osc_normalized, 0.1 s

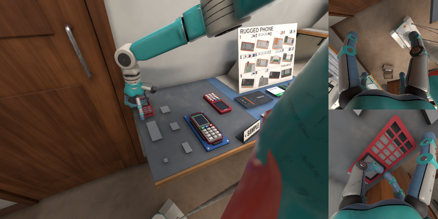R 501 -259 808, -3 2 -100, 41 91 0, 5, tips 0 -9 112, 91 0 113, 0 10 112, -90 0 114. L 452 200 1199, 0 0 -100, 0 -100 0, 126, tips 0 73 123, 73 0 123, 0 -73 123, -73 0 123. Base. Head -45 43. Camera 135 -59 1163, 52 -52 -68, -71 -71 0

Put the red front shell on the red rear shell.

[-0.001, -0.001, 0.033, 0.000, 0.000, 0.000, 1.00, 0.000, 0.000, 0.000, 0.000, 0.000, 0.000, 0.000, 0.000, 0.000, 0.000, 0.000, 0.000, 0.000, 0.000, 0.000, 0.000, 0.000, 0.000, -1.00, 0.000, 0.000, 0.000, 0.000, 0.000, 0.000, 0.000, 0.000, 0.000, 0.000, 0.000, 0.000, 0.000, 0.000, 0.000, 0.000, 0.000]
